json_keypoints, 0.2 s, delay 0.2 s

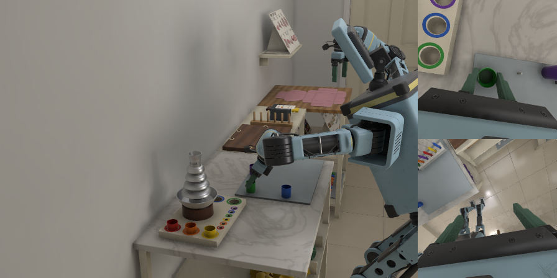R 387 -302 1196, 0 1 -100, 0 -100 -1, 110. L 526 277 852, 48 10 -87, 20 -98 0, 39. Base. Camera -383 1779 1676, 56 -76 -34, -81 -58 -4
{"right": {"points": [386.9, -302.4, 1316.1, 386.6, -236.7, 1196.5, 386.6, -366.7, 1195.7]}, "left": {"points": [469.1, 265.3, 956.8, 532.2, 247.9, 851.9, 520.4, 305.7, 851.9]}, "base": [0.0, 0.0, 0.000]}

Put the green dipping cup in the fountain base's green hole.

{"right": {"points": [386.8, -302.4, 1316.2, 386.5, -236.7, 1196.6, 386.5, -366.7, 1195.8]}, "left": {"points": [465.3, 310.4, 992.2, 529.1, 298.5, 887.8, 516.4, 350.3, 887.8]}}
